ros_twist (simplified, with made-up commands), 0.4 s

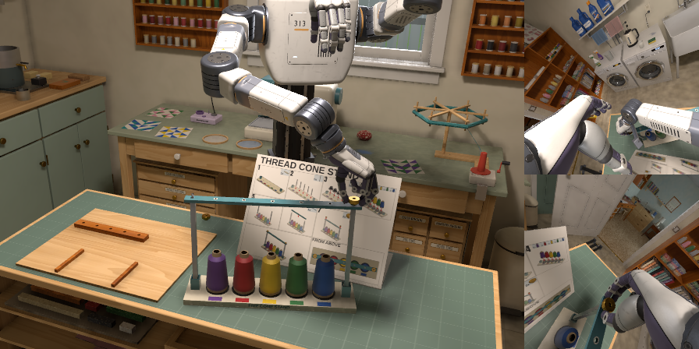R 666 -20 292, 0 0 -100, 28 96 0, 22, tips 15 28 125, 24 65 126, 7 64 126, -10 40 66, -21 40 59. L 558 -96 635, 0 0 -100, -100 0 0, 96, tips 15 12 123, 21 -106 124, 4 -106 125, -13 -107 122, -28 -104 102. Base. Camera 1734 -420 840, -90 15 -40, 16 99 2

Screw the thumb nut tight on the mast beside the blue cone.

right_twist: {linear: {x: -0.001, y: 0.001, z: 0.001}, angular: {x: 0.00, y: 0.00, z: -0.88}}
right_gripper: {position: 0.004}
right_thumb: {thumb_x: 0.002, thumb_y: 0.028, thumb_z: -0.007}
right_index: {index_x: -0.002, index_y: -0.005, index_z: -0.002}
right_middle: {middle_x: -0.002, middle_y: -0.016, middle_z: -0.004}
right_ring: {ring_x: 0.000, ring_y: 0.000, ring_z: -0.005}
right_little: {little_x: 0.002, little_y: 0.000, little_z: -0.004}
left_twist: {linear: {x: 0.000, y: 0.000, z: 0.000}, angular: {x: 0.00, y: 0.00, z: 0.00}}
left_gripper: {position: 0.096}
left_thumb: {thumb_x: 0.000, thumb_y: 0.000, thumb_z: 0.000}
left_index: {index_x: 0.000, index_y: 0.000, index_z: 0.000}
left_middle: {middle_x: 0.000, middle_y: 0.000, middle_z: 0.000}
left_ring: {ring_x: 0.000, ring_y: 0.000, ring_z: 0.000}
left_little: {little_x: 0.000, little_y: 0.000, little_z: 0.000}
cmd_vel: {linear: {x: 0.000, y: 0.000}, angular: {z: 0.000}}
